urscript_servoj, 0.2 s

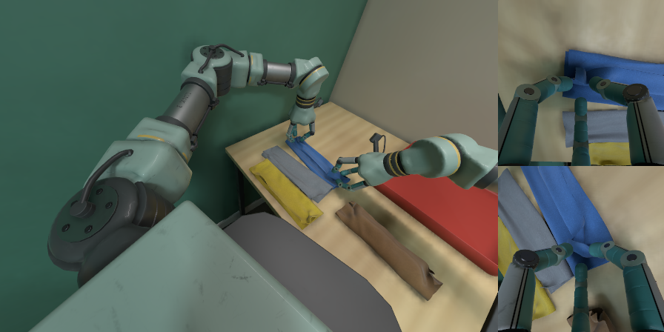R joints 94 26 -103 98 -97 54 -38, 527 27 41, 11 53 -84, 8 -85 -53, 25, tips 0 -20 147, 18 10 147, -18 10 147. L joints 99 34 -106 77 -110 92 -60, 604 231 40, 7 -2 -100, 27 -96 3, 25, tips 0 21 147, 18 -11 146, -18 -10 147. Torso joints 251. Base. Camera 86 50 482, 49 41 -77, 64 -77 0
servoj([1.6431, 0.4501, -1.7901, 1.7121, -1.6971, 0.9356, -0.6611]) # right
rq_move(210) # right
set_thumb([0.000, -0.020, 0.147]) # right
set_index([0.018, 0.010, 0.147]) # right
set_middle([-0.018, 0.010, 0.147]) # right
servoj([1.7236, 0.5896, -1.8461, 1.3481, -1.9211, 1.6130, -1.0461]) # left
rq_move(209) # left
set_thumb([0.000, 0.021, 0.147]) # left
set_index([0.018, -0.011, 0.146]) # left
set_middle([-0.018, -0.010, 0.147]) # left
set_torso([0.251])
set_base([0.000, 0.000, 0.0000])

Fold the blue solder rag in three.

servoj([1.6672, 0.4490, -1.7867, 1.7083, -1.6846, 0.9647, -0.6548]) # right
rq_move(211) # right
servoj([1.7417, 0.5835, -1.8442, 1.3282, -1.9120, 1.6319, -1.0481]) # left
